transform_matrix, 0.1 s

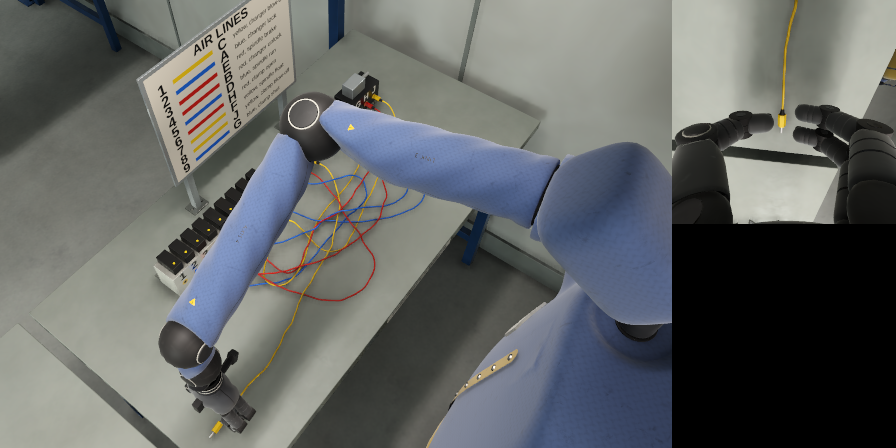R 571 266 910, 0 1 -100, -99 -13 0, 23, tips 0 -24 159, 15 22 160, -15 22 160. Base. Camera 125 410 2230, 36 -42 -83, -76 -65 0
matrix: 0.134 -0.991 -0.001 0.571 -0.991 -0.134 0.010 0.266 -0.010 0.000 -1.000 0.910; gripper: 0.023; thumb: 0.000 -0.024 0.159; index: 0.015 0.022 0.160; middle: -0.015 0.022 0.160
base: 0.000 0.000 0.000

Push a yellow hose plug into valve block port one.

matrix: 0.134 -0.991 -0.001 0.572 -0.991 -0.134 0.009 0.268 -0.009 0.000 -1.000 0.903; gripper: 0.024; middle: -0.015 0.023 0.160
